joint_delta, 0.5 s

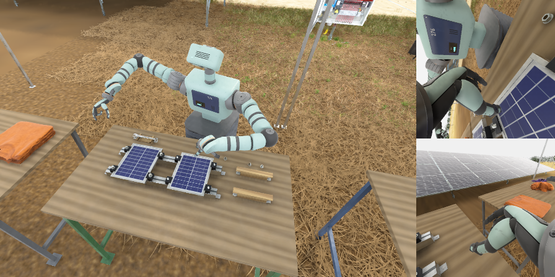R joints 121 119 -119 111 -112 32 -101, 517 -472 190, 49 50 -71, 71 -70 -1, 35, tips 13 7 105, 13 71 105, 5 36 62. L joints 81 66 -66 109 -70 84 41, 411 103 110, 17 -45 -88, 92 39 -3, 35, tips 12 -7 104, 13 -72 106, 5 -37 62. Torso joints 204. Base. Camera 1089 499 966, -65 -31 -70, -46 89 3

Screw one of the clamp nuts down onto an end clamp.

R500499500500499500501501i500500500m500500500 L499656481626490561623501t500500500i500499500m500500499 B500500500
